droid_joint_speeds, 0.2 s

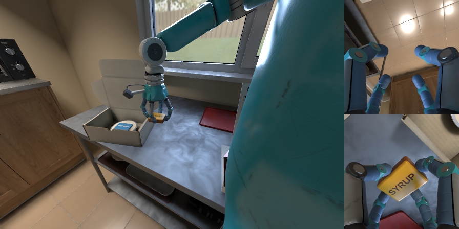R joints 70 77 -92 117 81 -63 126, 379 -349 122, 0 0 -100, 34 -94 0, 41, tips 0 -27 121, 33 0 123, 0 27 121, -33 0 123. L joints 84 51 -75 127 87 -86 34, 348 140 248, 7 0 -100, -52 85 -4, 52, tips 0 33 123, 33 0 123, 0 -33 123, -33 0 123. Torso joints 507. Base. Head -56 30. Camera 127 -75 345, 48 -72 -50, -83 -56 0

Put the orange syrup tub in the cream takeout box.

[0.29, -0.72, 0.01, -1.08, 0.43, -0.10, -0.53, 0.80, 0.000, 0.000, 0.000, 0.000, 0.000, 0.000, 0.000, 0.000, 0.000, 0.000, 0.000, 0.000, 0.01, 0.00, 0.01, 0.00, 0.01, -0.01, 0.00, 0.58, 0.000, 0.000, 0.000, 0.000, 0.000, 0.000, 0.000, 0.000, 0.000, 0.000, 0.000, 0.000, -0.005, 0.000, 0.000, 0.00, 0.00, 0.00]
